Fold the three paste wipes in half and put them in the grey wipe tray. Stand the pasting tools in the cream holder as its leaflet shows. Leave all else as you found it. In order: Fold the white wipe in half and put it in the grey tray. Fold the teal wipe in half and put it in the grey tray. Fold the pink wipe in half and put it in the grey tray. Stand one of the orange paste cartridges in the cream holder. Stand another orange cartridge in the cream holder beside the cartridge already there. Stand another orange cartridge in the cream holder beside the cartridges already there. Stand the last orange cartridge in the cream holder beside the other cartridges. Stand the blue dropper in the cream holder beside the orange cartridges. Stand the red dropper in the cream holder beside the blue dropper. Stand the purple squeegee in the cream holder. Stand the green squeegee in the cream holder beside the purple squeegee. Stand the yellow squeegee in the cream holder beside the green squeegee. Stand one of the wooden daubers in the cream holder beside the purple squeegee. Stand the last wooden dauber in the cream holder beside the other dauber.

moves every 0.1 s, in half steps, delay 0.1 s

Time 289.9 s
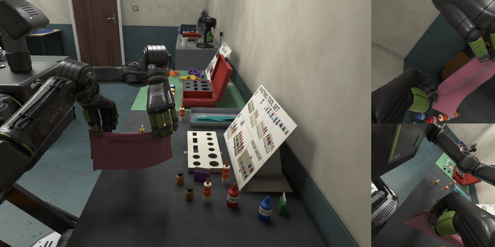C526 R440590419507600499500501600000t516544622i521560625m504558624r487555622l473557609e410574335 L483590420517599499500501600000t516454621i521440624m504442624r488444622l472441609e453573508

Ri500494498m500497499r500499500
Rt500506498i500494498l500498500
hold
B501501500
B504507500
R498498502i499494498 B509517500
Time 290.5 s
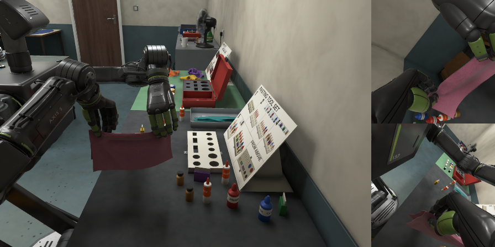C526 R440590419507600499500501600000t516544622i521559625m504557624r488554622l473555609e411574336 L483590420517599499500501600000t516454621i521440624m504442624r488444622l472441609e453573509

R500498508500500500500 B514527500
L502498514498500500500 B519536501
B524544501
B527550501
B529554501
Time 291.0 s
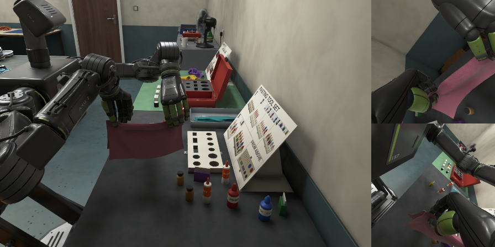C526 R451590441507600499499501600000t515544622i521559625m504557624r488554622l473555609e423574356 L494590442517599499499501600000t516454621i521440624m504442624r488444622l472441609e464573531

L498498498 B531557501
B532559501
B532559501
B530556501
B528552500
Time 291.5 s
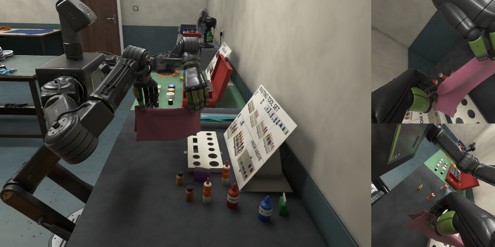C526 R467590469507600499499501600000t515544622i521559625m504557624r488554622l473555609e436574381 L510590470517599499499501600000t516454621i521440624m504442624r488444622l472441609e477573555

B525547500
B522540501
B517531501
B512522500
B507513500
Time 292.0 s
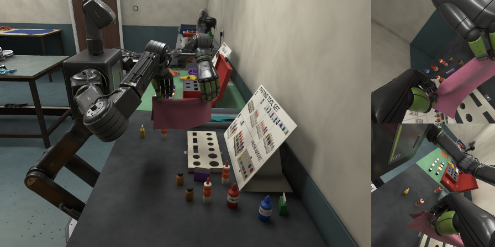C526 R479590492507600499499501600000t515544622i521559625m504557624r488554622l473555609e449574407 L522590494517599499499502600000t516454621i521440624m504442624r488444622l472441609e491573581

hold
hold
hold
hold
hold
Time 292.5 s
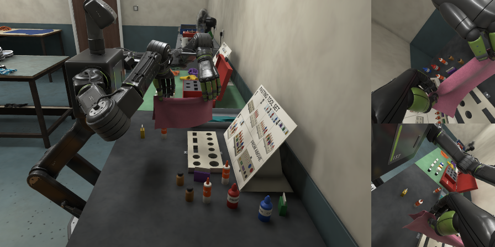C526 R479590492507600499499501600000t515544622i521559625m504557624r488554622l473555609e450574408 L522590493517598499499501600000t516454621i521440624m504442624r488444622l472441609e491573582

hold
hold
hold
hold
hold
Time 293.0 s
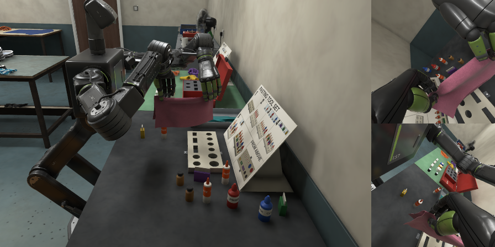C526 R479590493507600499499501600000t515544622i521559625m504557624r488554622l473555609e450574408 L522590494517599499499501600000t516454621i521440624m504442624r488444622l472441609e491573582

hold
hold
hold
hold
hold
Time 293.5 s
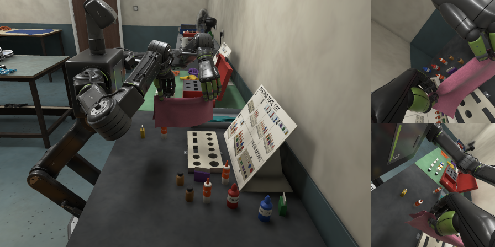C526 R479590493507600499499501600000t515544622i521559625m504557624r488554622l473555609e450574408 L522590494517599499499501600000t516454621i521440624m504442624r488444622l472441609e491573582

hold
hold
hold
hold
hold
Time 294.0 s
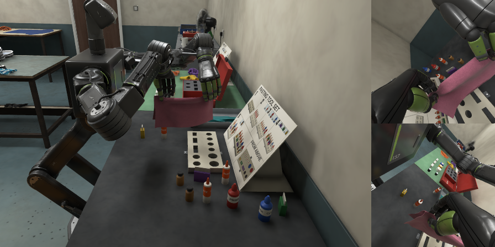C526 R479590493507600499499501600000t515544622i521559625m504557624r488554622l473555609e450574408 L522590494517599499499501600000t516454621i521440624m504442624r488444622l472441609e491573582

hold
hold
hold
R502498522 L502498522
R508498544500500498500 L508498544500500498500
R515498566 L517500566
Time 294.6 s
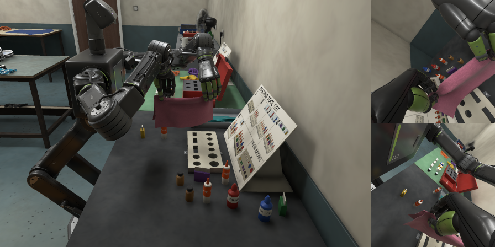C526 R480590495507600499499501600000t515544622i521559625m504557624r488554622l473555609e455574411 L523590497517598499499501600000t516454621i521440624m504442624r488444622l472441609e492573586

R519498576500500496500 L519500576502500498500
R521500582 L519500584502500496500
R521500584502500496500 L519500586
R521500586e561486563 L521500586500500498500
R521500588e557484565 L521500588502500498500
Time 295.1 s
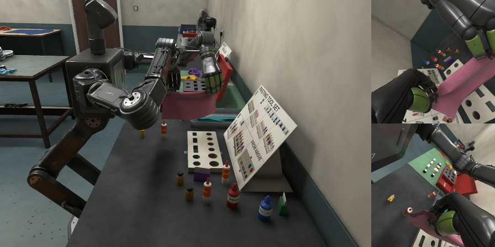C526 R485591514509600500499501600000t515544622i521559625m504557624r488554622l473555609e470572423 L528591515520598500499501600000t516454621i521440624m504442624r488444622l472441609e491576599

R521500590500500496500 L521500590
R521500588 L521500588500500498500
R523500588 L523500588500500496500e483504556
R523500588502500498500 L523500588
R523500586 L523500586
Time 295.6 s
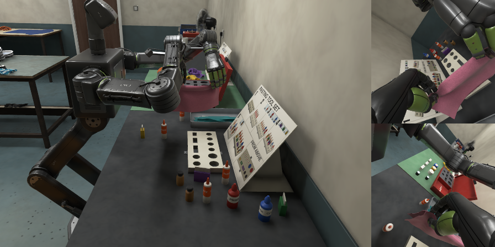C526 R492592540511599499499501600000t515544622i521559625m504557624r488554622l473555609e486568447 L535591541523597500499500600000t516454621i521440624m504442624r488444622l472441609e486579618

R527502584 L525502584500500498500
R531502580502500498500e521490574 L531504582502500496500
R537504580502500496500 L535506580502500496500
R541506578 L539508578502500496500
R547508576504500496500 L545510578504498494500
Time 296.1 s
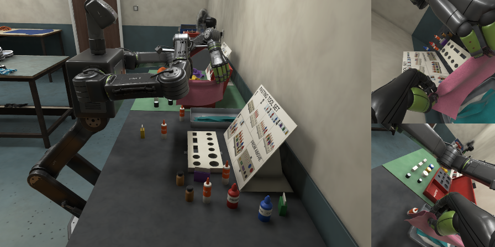C526 R500593563512599500499501600000t515544622i521559625m504557624r488554622l473555609e491566468 L543593564525597500499500600000t516454621i521440624m504442624r488444622l472441609e482581626

R549510574506500496500 L549510576504498494500
R551512571506500496500 L549512572504498494500
R547516568504500496500e499502570 L545516568504500494500
R543520564504500496500e495490564 L541522564504500494500
R539530560506500496500e491486552 L537532560504498494500
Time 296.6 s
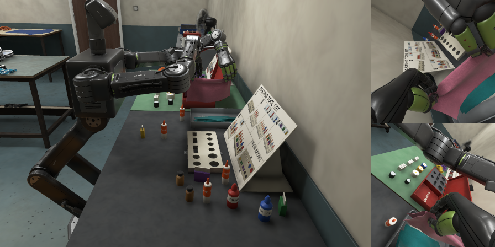C526 R512597581514599502499498600000t515544622i521559625m504557624r488554622l473555609e492567484 L556597582529596503498498600000t516454621i521440624m504442624r488444622l472441609e481580627

R535542554506500496500e491492550 L533544554506498496500
R528550544506500496500e492506544 L526552546506498496500
R524552538506500498500e494526544 L522552538
R518548528e494536536 L516550530504498496500
R510536520504500498500e496530526 L512536520
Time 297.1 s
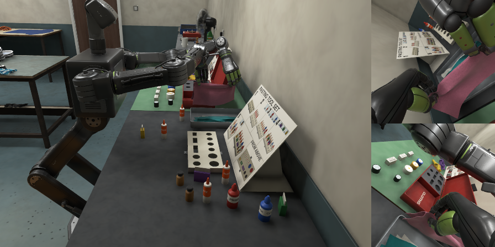C526 R521609596516598505498495600000t515544622i521559625m504557624r488554622l473555609e490568498 L565609597533594506497495600000t516454621i521440624m504442624r488444622l472441609e481582627

R504520508e498516514 L504518510
L498504500
hold
hold
hold
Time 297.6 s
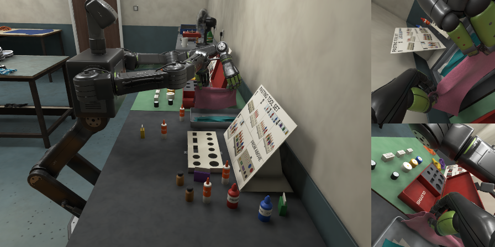C526 R523614599517598507498493600000t515544622i521559625m504557624r488554622l473555609e489571501 L566615600534594507496494600000t516454621i521440624m504442624r488444622l472441609e481584627

hold
R496498496 L498496496
R496498494 L498496494
hold
hold
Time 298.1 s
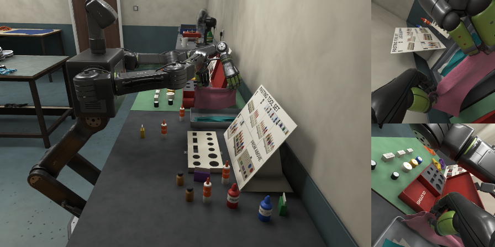C526 R523614598517598507498493600000t515544622i521559625m504557624r488554622l473555609e489571500 L567615599534594507496494600000t516454621i521440624m504442624r488444622l472441609e481584627

hold
hold
hold
hold
hold
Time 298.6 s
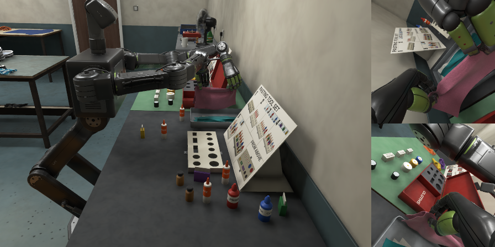C526 R523614598517598507498493600000t515544622i521559625m504557624r488554622l473555609e489571500 L567615599534594507496494600000t516454621i521440624m504442624r488444622l472441609e481584627

hold
hold
hold
hold
hold
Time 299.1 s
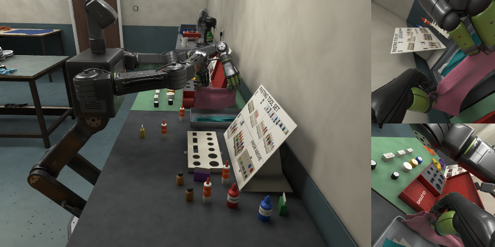C526 R523614598517598507498493600000t515544622i521559625m504557624r488554622l473555609e489571500 L567615599534594507496494600000t516454621i521440624m504442624r488444622l472441609e481584627

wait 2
R498504498 L498504496
R500512496 L498512494
R500522496 L500520492
R500526494502498500500 L500524492502500500500
R500528494 L498528490
R500528492504500500500 L498528488502500500500
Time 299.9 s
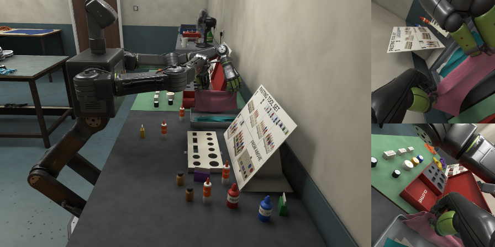C526 R524619598517598508497493600000t515544622i521559625m504557624r488554622l473555609e490574500 L567619599534594508496493600000t516454621i521440624m504442624r488444622l472441609e481586626

R498528490 L498528486502500498500
R498528486502500500500 L498526486504500498500
R498526484 L498526486504498500500
R498526482504500500500 L498524482
R496524484e502514480 L498524482502500500500
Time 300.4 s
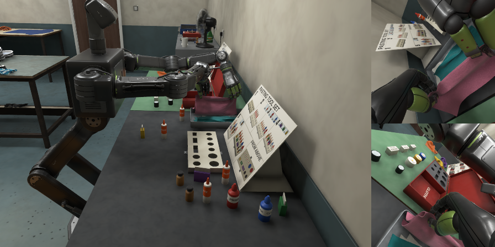C526 R524627596517598510497491600000t515544622i521559625m504557624r488554622l473555609e491580496 L567627596534593510496491599000t516454621i521440624m504442624r488444622l472441609e481591625

R498520484e500510482 L498522484
R496514488502498500500e500510488 L496516488502500500500
R498512490 L496512492502498500500
R498504494
R498500496 L498498496
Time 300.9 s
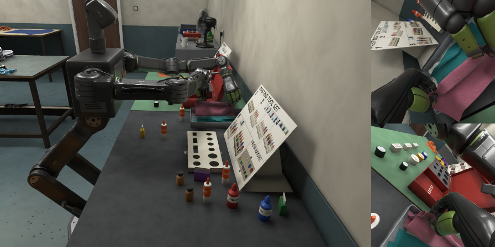C526 R524632592517598512496488599000t515544622i521559625m504557624r488554622l473555609e491583492 L567633592534593512495489599000t516454621i521440624m504442624r488444622l472441609e481593624

hold
hold
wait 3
R498502492502500498500 L498502492502500500500
R498508486504500498500 L500508486504500500500
R500514478506500500500 L500512478506498500500
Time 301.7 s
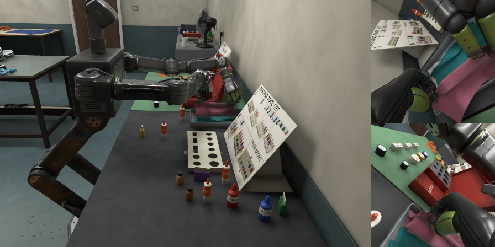C526 R524633592517598513496488599000t515544622i521559625m504557624r488554622l473555609e491583491 L567634592534593513495488599000t516454621i521440624m504442624r488444622l472441609e481594624

R500516474508500500500 L500514474508498500500
R500514472508500500500 L500516470508498498500e506502488
R498514470508500500500 L500514470506498498500e508502486
R498514468508500500500 L498512470506498500500e508500484
R498512466506498500500 L498512466506498500500
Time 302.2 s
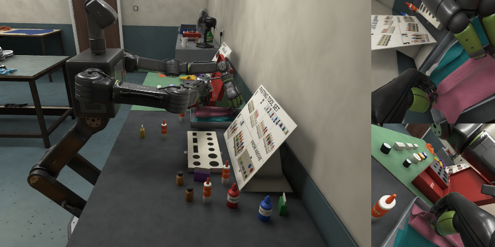C526 R524638584517596520496480598000t515544622i521559625m504557624r488554622l473555609e492589480 L568639584533592520493481598000t516454621i521440624m504442624r488444622l472441609e483594620

R498510466506498500500 L498508464506498500500
R498506466506498500500 L498506466506498500500
R498506468506500500500 L498504468506498500500
R498504472504500500500 L498504472504498500500
R498502476 L498502476502498498500
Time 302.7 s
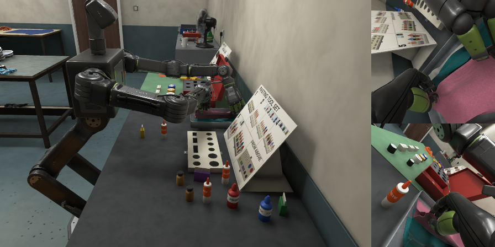C526 R525641576517595525495475597000t515544622i521559625m504557624r488554622l473555609e490594471 L568641576533591525491476597000t516454621i521440624m504442624r488444622l472441609e485595615

R496500482502498502500 L498500482
L496498490502500500500
R498498496
hold
hold
hold
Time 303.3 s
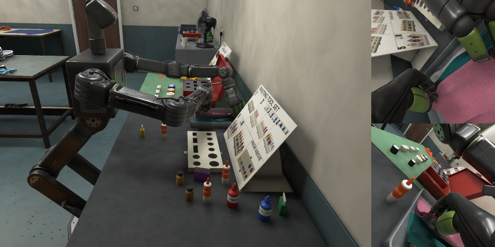C526 R525641574516595526494474597000t515544622i521559625m504557624r488554622l473555609e490595469 L568642574533591526490475596000t516454621i521440624m504442624r488444622l472441609e485595614

R498498496502502498500 L498498496
R498500494t500502499i500495499m500499500r500501500l500502500 L500500494502498500500
R498500494502500500500t500495501i500498500m500501501r500504500l500505500 L498500494t500500501i500503499r500499500l500499500
R498500494t500487502i500503500m500506501r500509500l500507500e498502496 L498498494t499509502i500499500m500497501r500495500l500495500
R498498492502500500500t500487501i500505500l500508500e500496494 L498498494502500500500t499514503i500497501m500495501r500493500l500493500
